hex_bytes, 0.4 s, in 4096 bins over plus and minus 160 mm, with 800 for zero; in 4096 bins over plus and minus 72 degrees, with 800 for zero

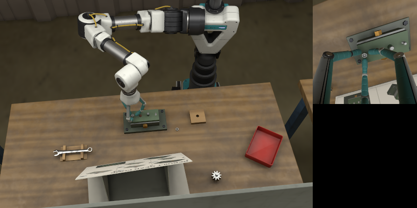R -130 1348 788, 0 100 0, 74 0 -67, 21, tips 0 -17 200, 15 8 200, -14 8 199. Base. Camera 1423, -1 85 53, 100 2 0

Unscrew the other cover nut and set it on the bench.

7FC8068068007FDD76E2A800800800800800800800800800800800800
